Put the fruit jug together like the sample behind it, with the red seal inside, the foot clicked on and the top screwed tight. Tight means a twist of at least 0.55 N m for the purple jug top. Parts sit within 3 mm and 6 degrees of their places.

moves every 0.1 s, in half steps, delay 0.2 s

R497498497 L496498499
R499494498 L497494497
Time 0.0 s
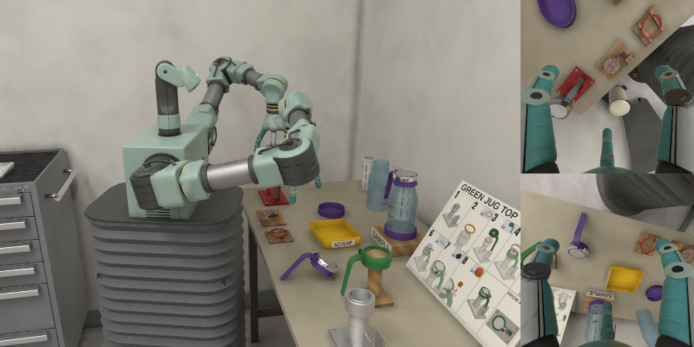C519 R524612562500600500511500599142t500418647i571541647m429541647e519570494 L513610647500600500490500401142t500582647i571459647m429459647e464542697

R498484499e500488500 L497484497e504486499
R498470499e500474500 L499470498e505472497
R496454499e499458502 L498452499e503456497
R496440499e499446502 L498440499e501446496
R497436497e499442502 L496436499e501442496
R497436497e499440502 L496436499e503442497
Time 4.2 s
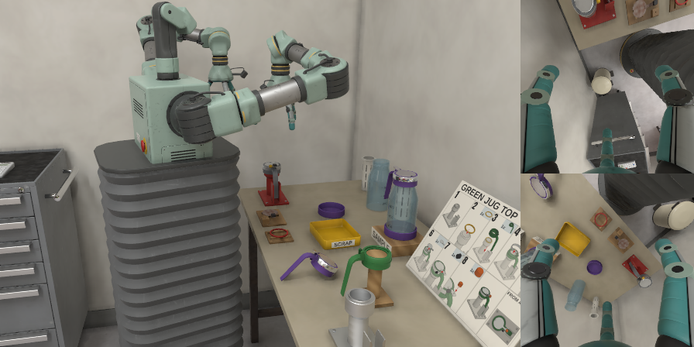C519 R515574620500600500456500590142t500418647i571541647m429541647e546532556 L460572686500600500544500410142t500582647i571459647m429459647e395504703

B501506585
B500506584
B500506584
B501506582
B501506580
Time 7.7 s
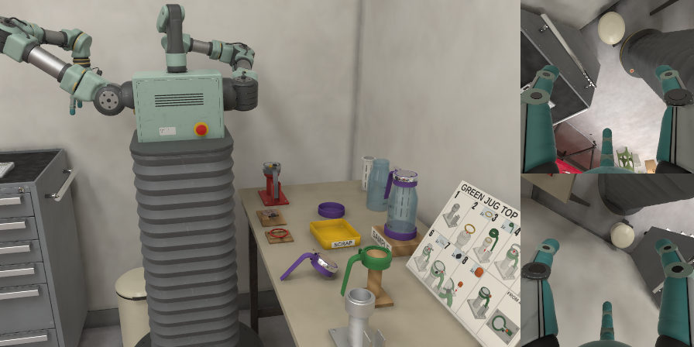C519 R416574711500600500402500481142t500418647i571541647m429541647e482532727 L338572675500600500598500519142t500582647i571459647m429459647e304504614

hold
hold
hold
hold
hold
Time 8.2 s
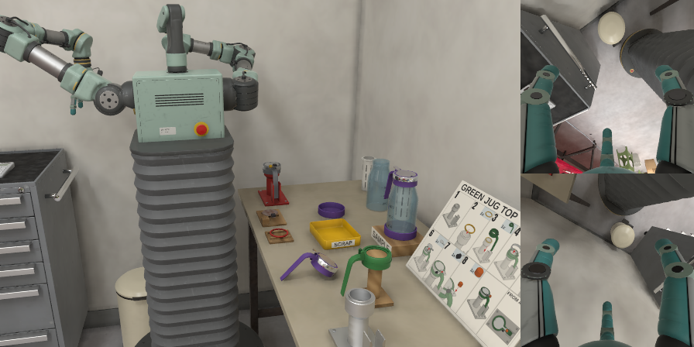C519 R416574712500600500402500481142t500418647i571541647m429541647e483532727 L338572676500600500598500519142t500582647i571459647m429459647e304504615

hold
hold
R515502500500502500500t500502500i498499500m502499500
R532506499500506500500t500511500i491495500m509495500
R561512498500512500500t500512500i490494500m510494500
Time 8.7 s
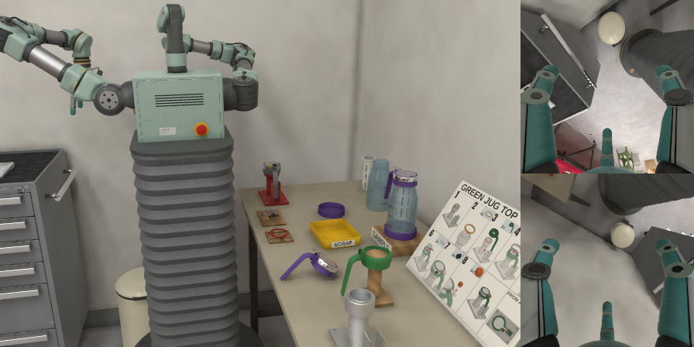C519 R416574712500600500402500481142t500418647i571541647m429541647e483532727 L338572676500600500598500519142t500582647i571459647m429459647e304504615

R589518497500518500500t500511500i491495500m509495500
R615526499500524500500t500507499i491495499m509495499
R634530500500528500500t500506500i491495500m509495500
R644534501500530500500t500505500i491495500m509495500
R648534501500530500500t500506500i490494500m510494500
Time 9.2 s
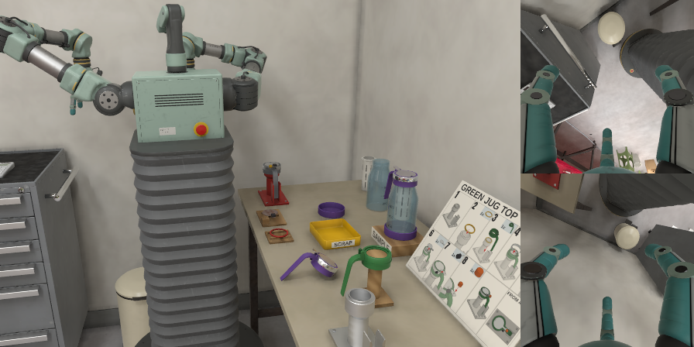C519 R433579712500600500400500494113t500434647i555532647m445532647e500537727 L338572676500600500598500519142t500582647i571459647m429459647e304504615

R648536501500530500500t500507500i490494500m510494500
R649536499500530500500t500508500i496498500m504498500
R649536499501530498500t500508500i496498500m504498500
R649534499499532498500t500508500i497498500m503498500
R648534501499532498500t500498500i496498500m504498500
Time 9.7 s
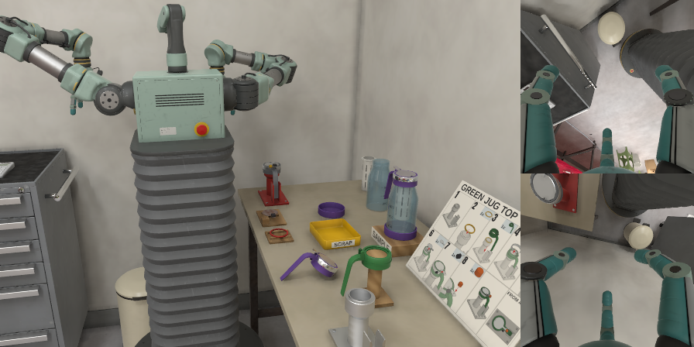C519 R463586713499600500401499515091t500444647i545526647m455526647e531545718 L338572676500600500598500519142t500582647i571459647m429459647e304504615

R646536500498532499500t500506500i485491498m515491498
R646536500500530500500t500503500i499500500m501500500
R647536498501530498500t500510499i492495499m508495499
R647534498501530498500t500501500i507504501m493504501
R646534500501532498500
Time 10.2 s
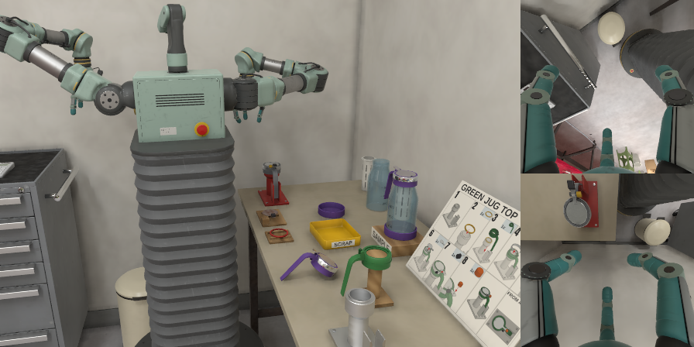C519 R489593713499600499406499534074t500450647i537521646m463521646e554550701 L338572676500600500598500519142t500582647i571459647m429459647e304504615

R646534500501532498500
R646534500501530498500
R648534501501530498500
R648534501501530498500
R646534500501532498500
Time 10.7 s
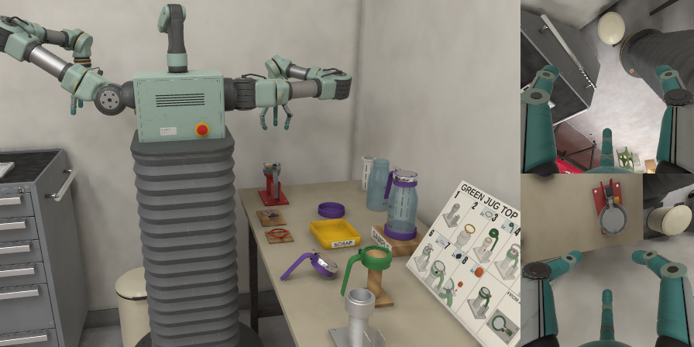C519 R519600714500600500415500553082t500451647i542524647m458524647e572554673 L339572676500600500598500519142t500582647i571459647m429459647e304504615

R646534500501532498500
R646534500501532498500
R646534500502530499500e511498436
R646534500502530499500e507502450
R646534500502530499500
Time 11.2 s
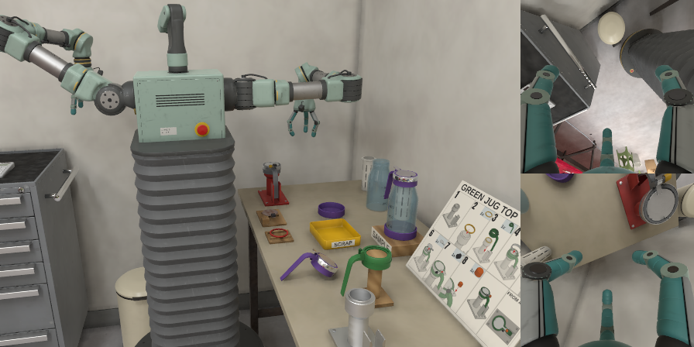C519 R548608714500600499429500570082t500451647i542525647m458525647e577553652 L339572676500600500598500519142t500582647i571459647m429459647e304504615

R646534500501532498500
R646534500501532498500
R646534500501530498500
R644534499501528498500
R644534499501524498500
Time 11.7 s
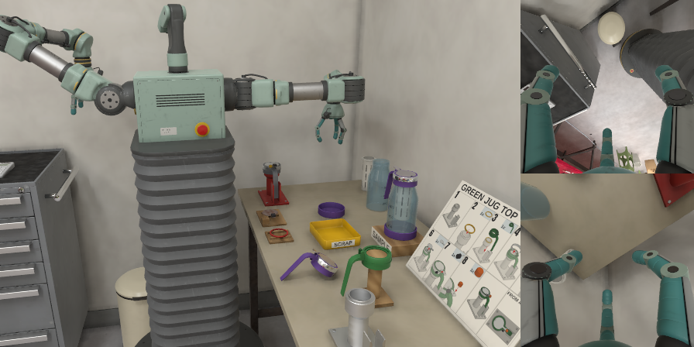C519 R578615715499600500445500584082t500451647i542525647m458525647e578553645 L339572676500600500598500519142t500582647i571459647m429459647e304504615

R642534499501520498500
R630530499501514498500
R611524500
R579516501
R551510498
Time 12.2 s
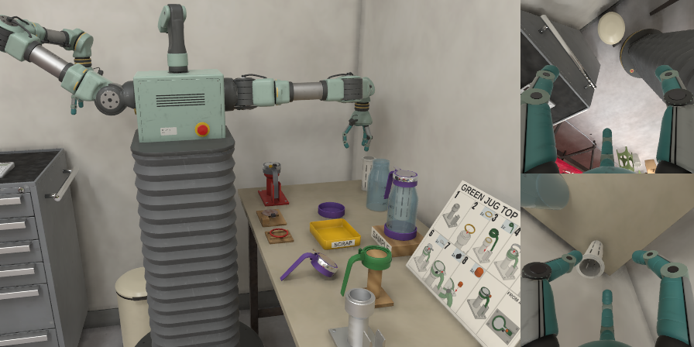C519 R606623715499600499458500591082t500451647i542525647m458525647e578554651 L339572676500600500598500519142t500582647i571459647m429459647e304504615

R526504497
hold
hold
hold
hold
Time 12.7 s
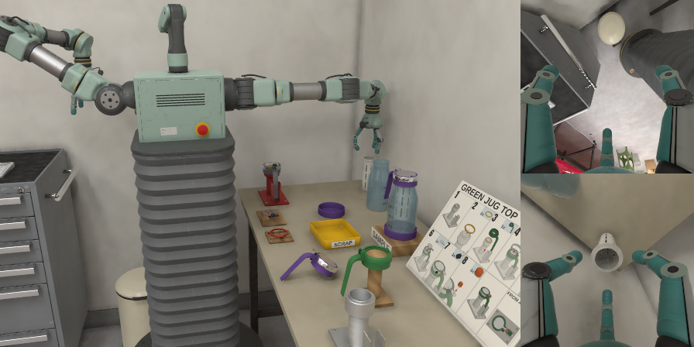C519 R615625715500600500459500591082t500451647i542525647m458525647e576555657 L339572676500600500598500519142t500582647i571459647m429459647e304504615

hold
hold
R497494497
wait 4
R499504498t500502499i497498499m503498499
R499516498t500509499i489494498m511494498
R499536498t500503500i496498500m504498500
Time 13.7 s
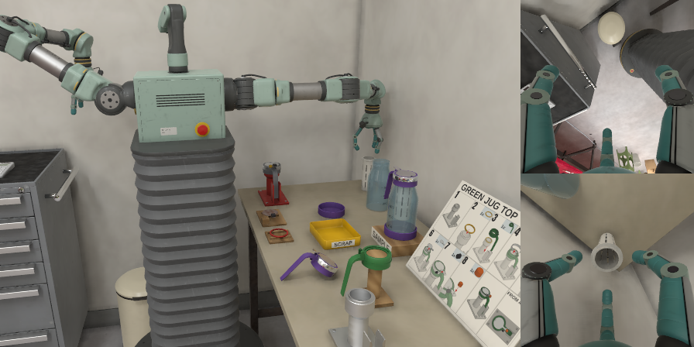C519 R615625715500600500459500591082t500451647i542525647m458525647e576555657 L339572676500600500598500519142t500582647i571459647m429459647e304504615

R499552498t500510499i488493498m512493498
R499558498t500498501i504502501m496502501
R499552498
R499538496
R499522498t500498500
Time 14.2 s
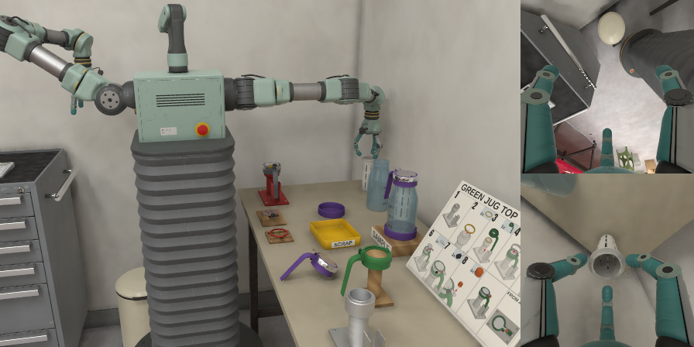C519 R615633715500600500459500591064t500458646i534520646m466520646e576557659 L339572676500600500598500519142t500582647i571459647m429459647e304504615

R499510498
hold
hold
hold
Rt500504500i496498500m504498500
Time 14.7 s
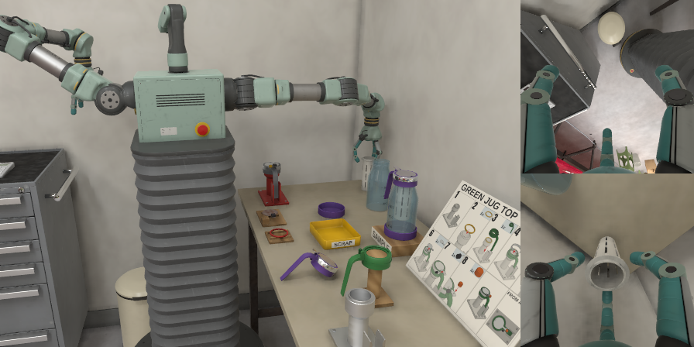C519 R615638715500600500459500591075t500455647i539523647m461523647e576557661 L339572676500600500598500519142t500582647i571459647m429459647e304504615

Rt500505500i496497500
Rt500505500i496497500m504497500
Rt500505500i495497500m505497500
Rt500505500i495498500m505497500
Rt500505500i495498500m505497500
Rt500506500i495497500m505497500
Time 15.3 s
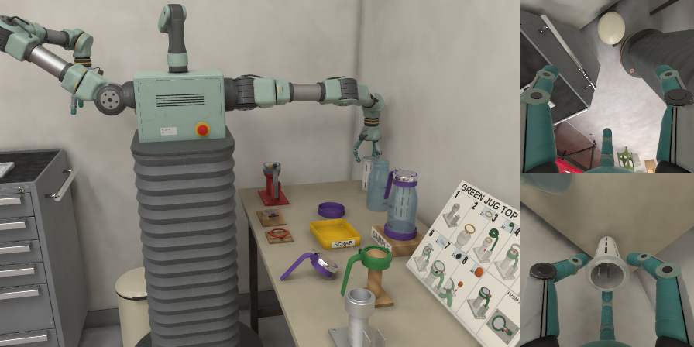C519 R615638715500600500459500591063t500461647i534520647m466520647e576557661 L339572676500600500598500519142t500582647i571459647m429459647e304504615

Rt500506500i495497500m505497500
Rt500506500i495497500m505497500
Rt500502499i497498499m503498499
Rt500506498i491495497m509495497
Rt500511496i485491494m516491494
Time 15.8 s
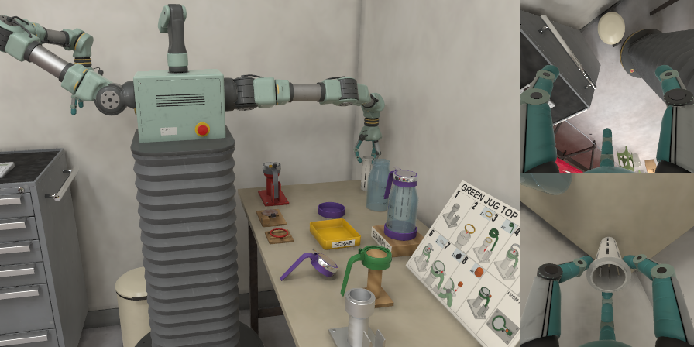C519 R615638715500600500459500591050t500468647i529517647m471517647e576557661 L339572676500600500598500519142t500582647i571459647m429459647e304504615

Rt500513495i483490493m517490493
hold
Rt500510497i484492494m516492494
R497490497
R497480497
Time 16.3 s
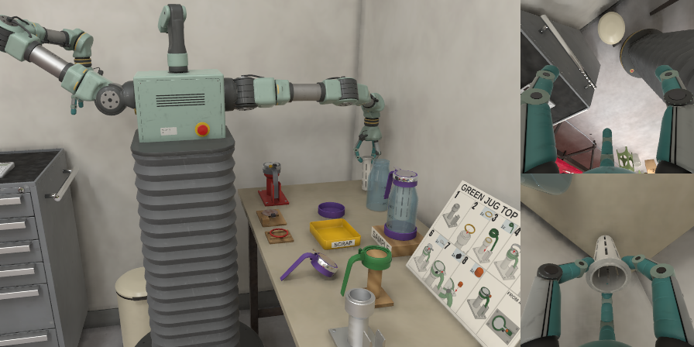C519 R615638715500600500459500591045t500471645i527515646m473515646e576557661 L339572676500600500598500519142t500582647i571459647m429459647e304504615

R496464499
R493450502502496501500
R484436512502484501500
R474426524500470500500
R457418539500452500500
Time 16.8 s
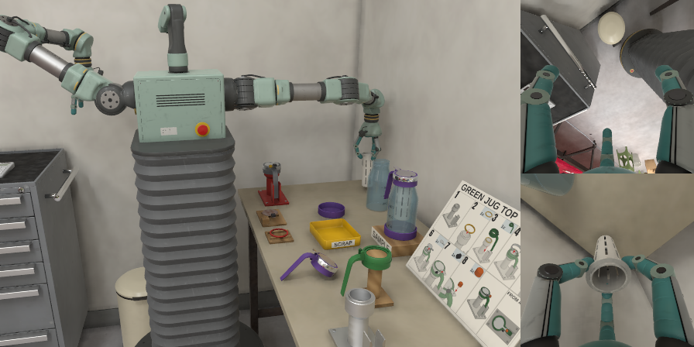C519 R615633715500600500458500591045t500471646i527515646m473515646e576556659 L339572676500600500598500519142t500582647i571459647m429459647e304504615

R442416554500438500500
R432414567500426500500
R426414572501420498500
R426414574501416498500
R424414573500414500500
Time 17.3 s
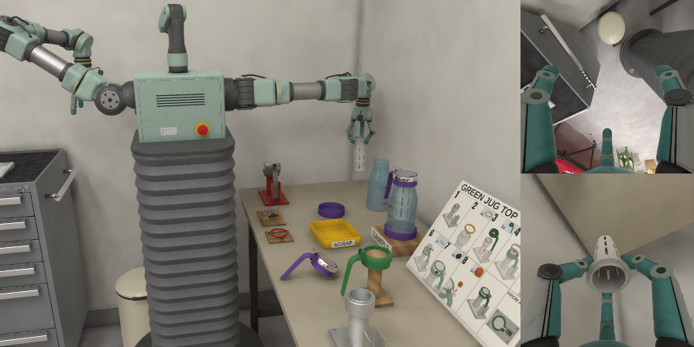C519 R604616727500600500424500565045t500471646i527516646m473515646e575555662 L339572676500600500598500519142t500582647i571459647m429459647e304504615

R423414575500414500500i483493494m517493494e475486570 Le501498502
R421414574500414500500
R423412575500416500500
R424412573500422500500
R430420567500434500500
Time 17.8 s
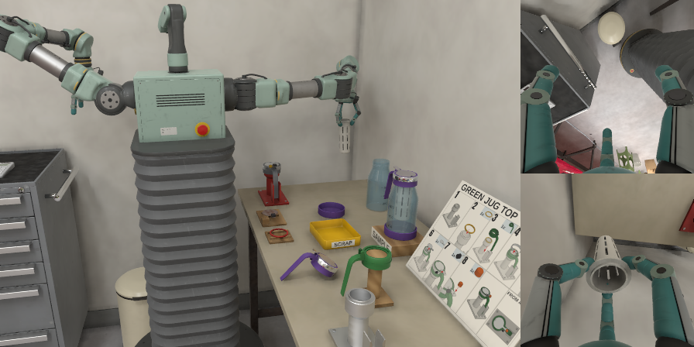C519 R590601741500600500401500517045t500471646i527516646m473516646e572554672 L339572676500600500598500519142t500582647i571459647m429459647e305504615

R439430557501448498500
R454446541501466498500
R469464526
R482478511500492500500
hold
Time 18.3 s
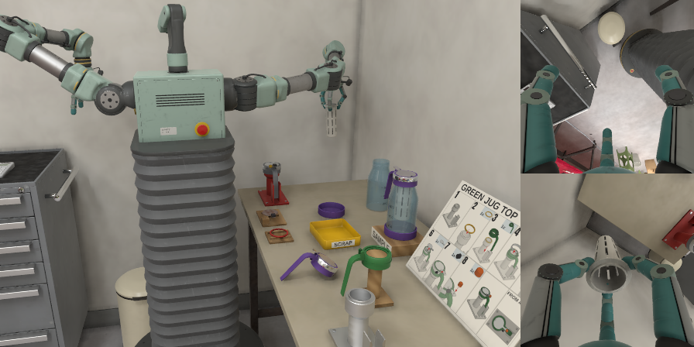C519 R578587754500600500403500477045t500471646i527516646m473516646e564546687 L339572676500600500598500519142t500582647i571459647m429459647e305504615

hold
hold
hold
B498500496
B493502484
B485505467
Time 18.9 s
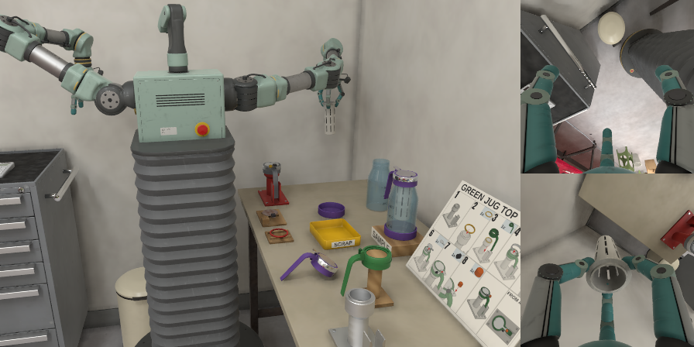C519 R577586754500600500403500476045t500471646i527516646m473516646e563546688 L339572676500600500598500519142t500582647i571459647m429459647e305504615

R501494490 B477507451
B472508440
B470509435
R497496497502500501500 B470509434
B472509439
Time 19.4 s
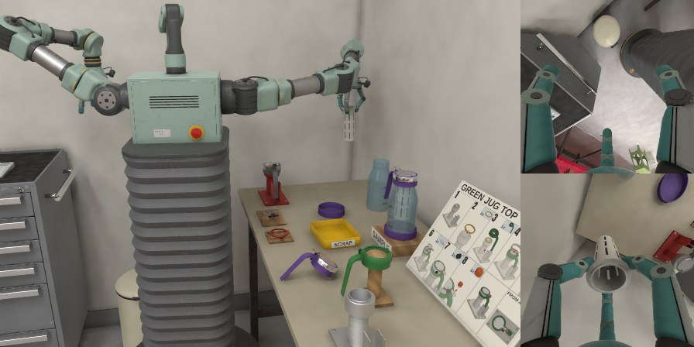C519 R598586712500600500400500494045t500471646i527516646m473516646e573546649 L350572680500600500600500501142t500582647i571459647m429459647e304504626

Ri482494493m518493493 B477507449
B484505463
B491503480
hold
hold
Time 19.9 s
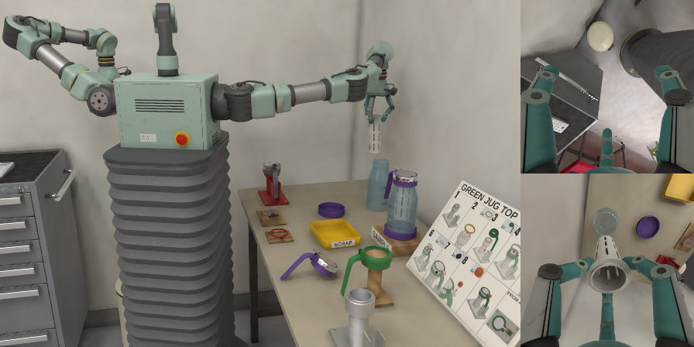C519 R609586674500600501401500510045t500471645i527517646m473516646e574546619 L359572682500600500599500485142t500582647i571459647m429459647e306504637

hold
hold
hold
hold
hold
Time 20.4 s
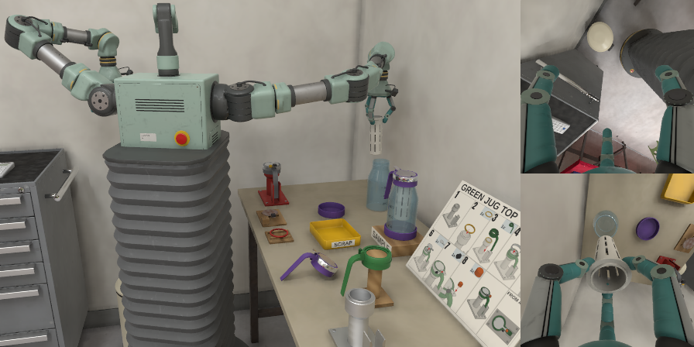C519 R610586674500600500401500510045t500471645i527517646m473516646e574546616 L359572683500600500599500484142t500582647i571459647m429459647e306504637

hold
hold
hold
hold
Rt500508497m518494493
